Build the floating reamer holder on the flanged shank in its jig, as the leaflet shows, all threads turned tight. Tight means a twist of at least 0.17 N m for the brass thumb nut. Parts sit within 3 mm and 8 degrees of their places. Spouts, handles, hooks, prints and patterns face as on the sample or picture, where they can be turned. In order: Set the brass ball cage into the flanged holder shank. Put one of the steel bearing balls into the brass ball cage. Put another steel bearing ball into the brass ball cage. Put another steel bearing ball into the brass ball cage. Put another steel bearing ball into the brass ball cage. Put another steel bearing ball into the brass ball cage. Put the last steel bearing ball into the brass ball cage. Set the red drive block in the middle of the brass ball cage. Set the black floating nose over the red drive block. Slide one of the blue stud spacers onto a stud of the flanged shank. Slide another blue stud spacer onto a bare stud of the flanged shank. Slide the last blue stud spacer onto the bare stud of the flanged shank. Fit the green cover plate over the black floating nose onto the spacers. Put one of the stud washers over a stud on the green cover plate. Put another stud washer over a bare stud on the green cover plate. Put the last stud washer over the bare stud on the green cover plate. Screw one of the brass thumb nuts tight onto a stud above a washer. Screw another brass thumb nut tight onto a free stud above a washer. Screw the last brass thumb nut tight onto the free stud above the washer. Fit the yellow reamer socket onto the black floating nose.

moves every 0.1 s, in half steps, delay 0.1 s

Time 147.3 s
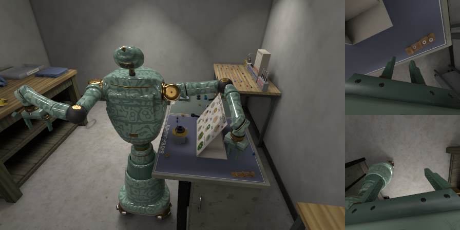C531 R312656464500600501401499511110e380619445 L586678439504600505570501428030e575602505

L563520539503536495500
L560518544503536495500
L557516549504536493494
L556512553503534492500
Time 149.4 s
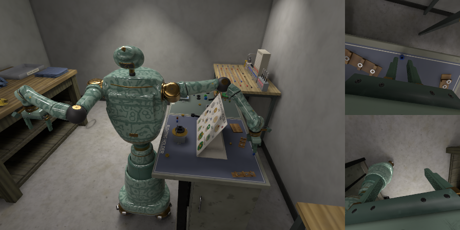C531 R312656464500600501401499511110e380619446 L630700473520598497486500401024e576606516

L512524500
L504524500
L500520500
L499516502
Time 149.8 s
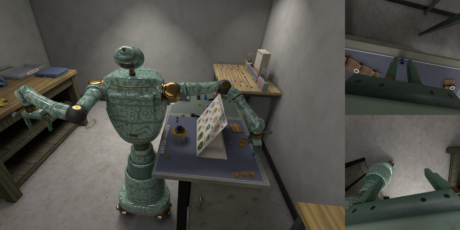C531 R312656464500600501401499511110e380619446 L633705473519598498486500401024e577610513

hold
hold
L500500500
L500500500500500500476
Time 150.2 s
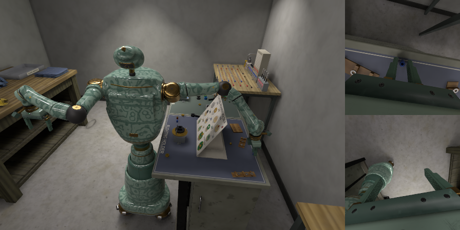C531 R312656464500600501401499511110e380619446 L633707474520598498486500401024e577610512

hold
hold
hold
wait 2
L500486500
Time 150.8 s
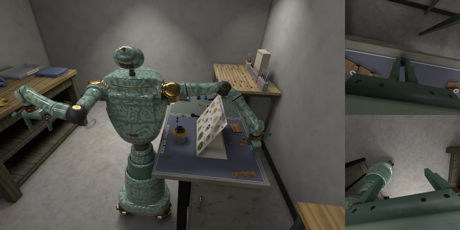C531 R312656464500600501401499511110e380619446 L633707473519598498486500401013e577610512

L500468500
L497444501
L493426496500502500500
L475422476500508500500
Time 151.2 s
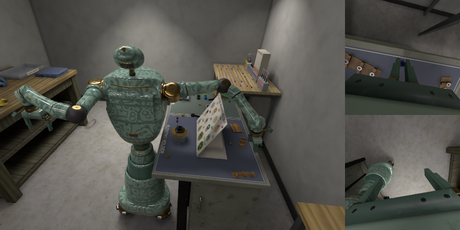C531 R312656464499600501401499511110e380619446 L632696473520598497486500401013e576604517

L454428456499516502500
L442436443499520502500e494476517
L436442437500522500500e496482507
L435446434500522500500e496484500
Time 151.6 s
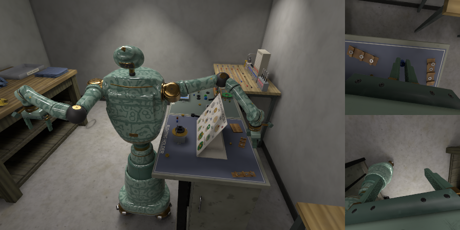C531 R312656464499600501401499511110e380619446 L620681462520598494472500404013e574598521

L433446435501522503500e498492496
L433446435499524502500
L433446435499524502500
L430450438500522500500
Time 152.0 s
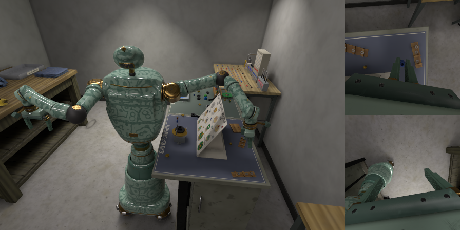C531 R312656464499600501401499511110e380619445 L606669448518598491456500410013e574596519

L425454442500522500500
L417460448499524502500
L410468456501524503500
L403480466500524500500
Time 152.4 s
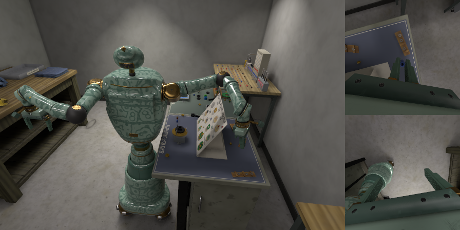C531 R312656464499600501401499511110e380619445 L588660436516598488441500419013e574597514

L396490476499524502500
L394494484499522502500
L394498486501522503500
L393502488501522503500e506528466
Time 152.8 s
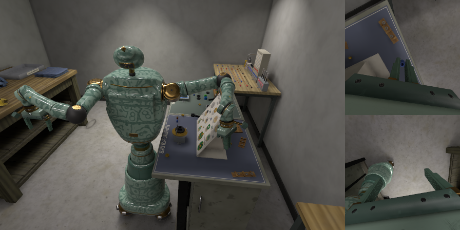C531 R312656464499600501401499511110e380619446 L565659432514598486428500431013e575598510

L393502488502520501500e508542458
L402500489500520500500e505548451
L416500491499518502500
L438500493499512502500
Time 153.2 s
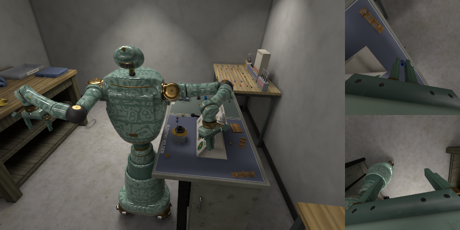C531 R312656464500600501401499511110e380619446 L544659430512598484418500442013e576608500

L463500495502508501500
L482500498
hold
hold
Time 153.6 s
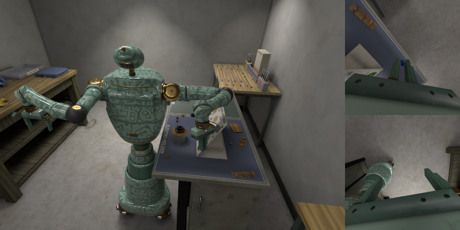C531 R312656464500600501401499511110e380619446 L539659429511598484416500445013e576614496

hold
B498499502
L500500500 B492497507
B483494514
L498496506497500501500 B474490522
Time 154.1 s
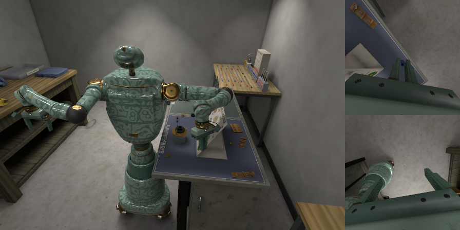C531 R312656464500600501401499510110e381619446 L539659431511598484417501445013e575614498

B466486529
B459483535
B453480541
B448478545
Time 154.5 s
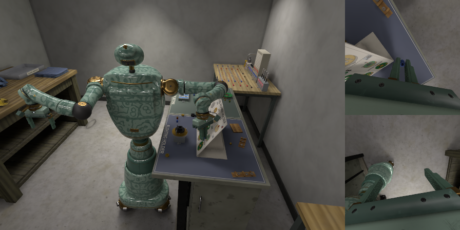C531 R314656469499600501400499501110e384619460 L543659459512598484423500437013e572613535

L500498504 B444476548
B441475551
B440474552
B440474552
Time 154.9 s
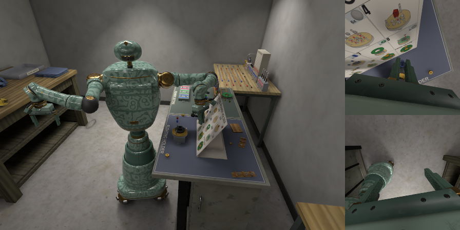C531 R316656476499600501401499487110e387619474 L545659496514598486432500427013e564613570

B441475551
B445477548
B449478544
B454481539
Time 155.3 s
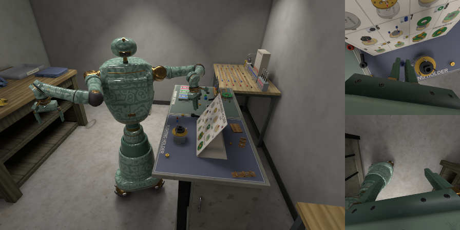C531 R317656485499600501404499471110e387619497 L539659543516598488445499417013e543613624

B460484534
B468487528
B476490521
B484494513
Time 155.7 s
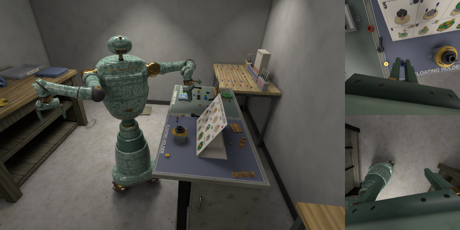C531 R316656490499600501407499462110e386619506 L532659568518598490453499412013e533613644

B493498506
hold
hold
hold
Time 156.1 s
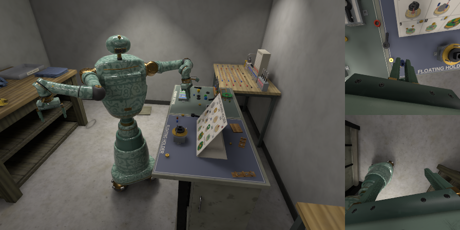C531 R317656490499600501408499460110e385619509 L531659574518598491455500411013e529613650

hold
hold
hold
hold
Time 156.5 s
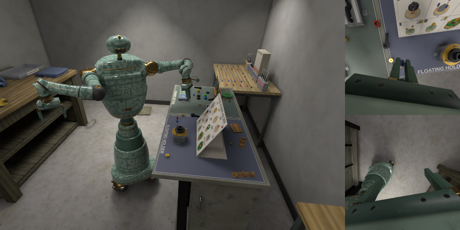C531 R316656490499600501408499460110e385619509 L531659574518598491455500411013e529613650

L499502487500498500500
L494504472500496500500
L492512450503492499500
L490516427501488498500
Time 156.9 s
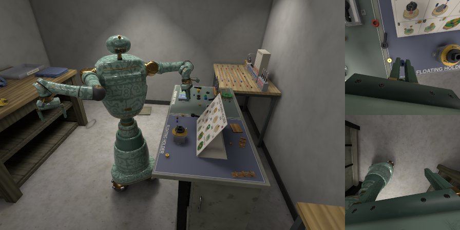C531 R316656491499600501408499460110e385619509 L530660570518598491457500410013e531625641

L488518409500486500500
L483518401500484500500
L483518398499484497500e492520390
L484520396499484497500e486510396
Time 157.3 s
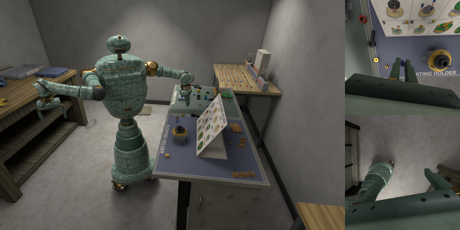C531 R317656490499600501408499460110e385619509 L527664550518598495467501406013e531635616

L484520399498484499500e482502403
L484520399498484499500
L485518398498482499500
L485522402498484499500
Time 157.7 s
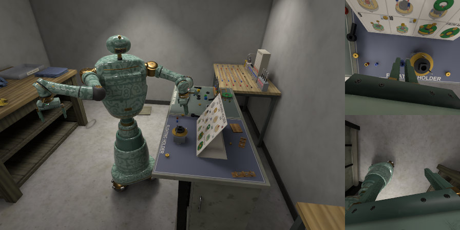C531 R317656490499600501408499460110e385619509 L524668527519598497479502402013e525636594

L486534419497488501500
L492544442496490500500
L497542472
L500532493498498499500
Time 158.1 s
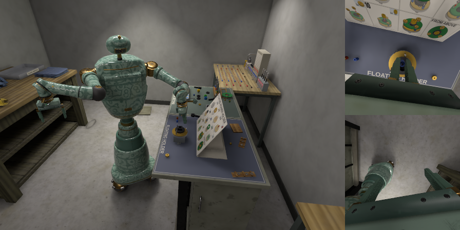C531 R316656490499600501408499460110e385619509 L521676511519598498488501401013e517641582

L502518501
hold
hold
L499500502
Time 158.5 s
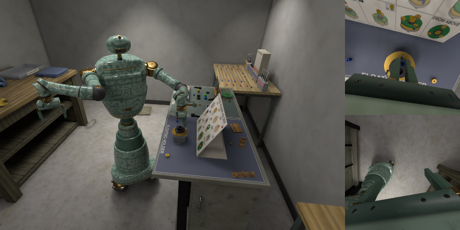C531 R316656490499600501408499460110e385619509 L521679511520598498488500401013e516643582

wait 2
L506500502
L512500500
L514500500
L513500499
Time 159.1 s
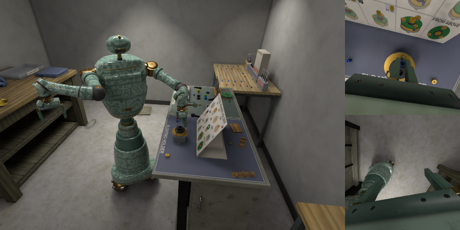C531 R316656490499600501408499460110e385619509 L523679511519598498488500401013e517643582

L506506499
L502512501
L499512502
L500512500
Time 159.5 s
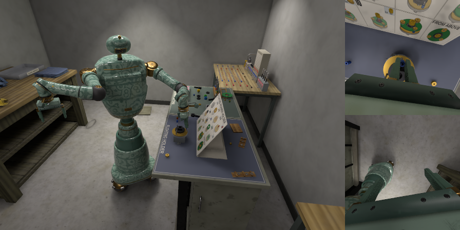C531 R316656490499600501408499460110e385619509 L524681511519598498488500401013e516644583

L500514500
L499518502
L499524502
L500528500
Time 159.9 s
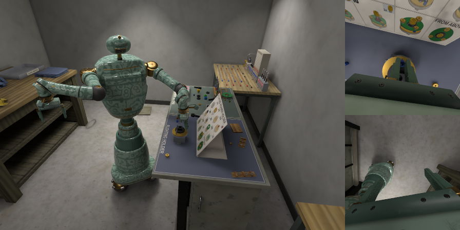C531 R316656490499600501408499460110e385619509 L524685511520598498488500401013e515646583

L500522500
L499516502
hold
L499502502
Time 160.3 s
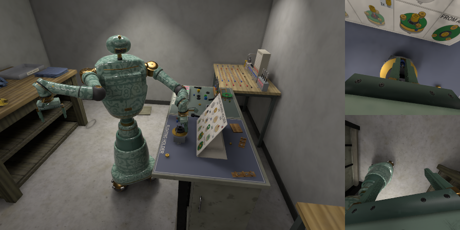C531 R316656490499600501408499460110e385619509 L524689511520598498488500401013e515648583

hold
hold
L499502502500500500510
L499502502500500500507
hold
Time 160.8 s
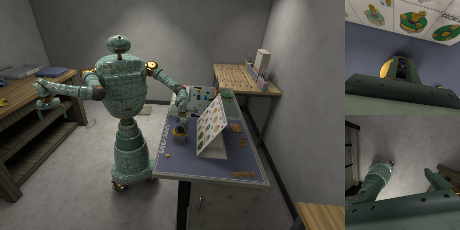C531 R316656490499600501408499460110e385619509 L524689511520598498488500401023e515648584

hold
L500492500
L500482500
L502462501500500500504e503488495
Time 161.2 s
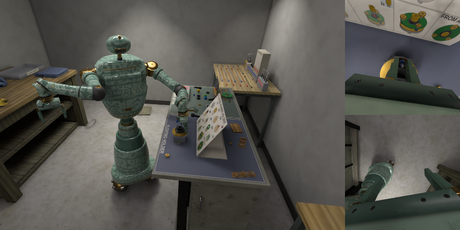C531 R316656490499600501408499460110e385619509 L524688511520598498488500401020e515647583

L501440503
L503440521500492500500
L510456554502478501500
L516478579501468503500
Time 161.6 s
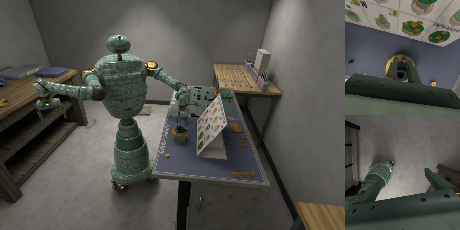C531 R316656490499600501408500460110e385619508 L525677516520598499495500400024e520642587

L517496587500464504500
L517506592501462506500
L517508592502462504500
L517510592501462503500
